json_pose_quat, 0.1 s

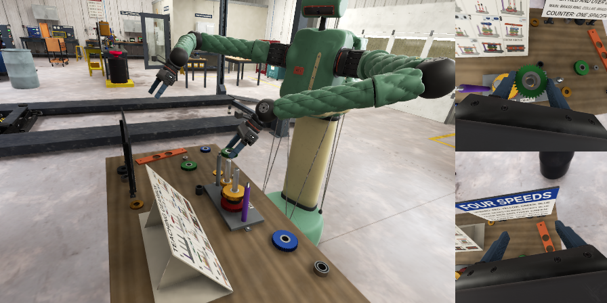R 857 -406 1124, 60 -16 -79, -26 -96 0, 94. L 824 70 987, 49 -37 -79, -61 -79 0, 61. Base. Camera 1469 635 1395, -67 -60 -43, -69 72 6
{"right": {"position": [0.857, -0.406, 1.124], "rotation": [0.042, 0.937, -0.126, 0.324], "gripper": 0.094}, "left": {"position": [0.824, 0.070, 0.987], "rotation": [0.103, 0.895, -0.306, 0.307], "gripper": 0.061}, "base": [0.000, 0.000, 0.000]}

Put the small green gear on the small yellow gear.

{"right": {"position": [0.856, -0.405, 1.124], "rotation": [0.043, 0.937, -0.126, 0.324]}, "left": {"position": [0.825, 0.067, 0.976], "rotation": [0.104, 0.895, -0.306, 0.308], "gripper": 0.049}, "base": [0.000, 0.000, -0.001]}
